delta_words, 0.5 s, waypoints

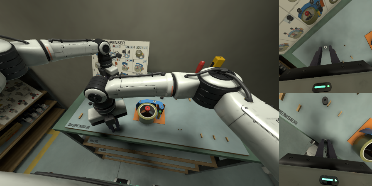R -115 439 193, 0 100 0, 93 0 36, 13. L -177 415 454, -1 100 0, 78 0 -62, 30. Base. Head 8 45. Camera 466, 0 71 70, 100 0 0

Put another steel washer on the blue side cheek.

R right 37 up 56 away 15 tipaway 0 close 2 L right 0 B500500500
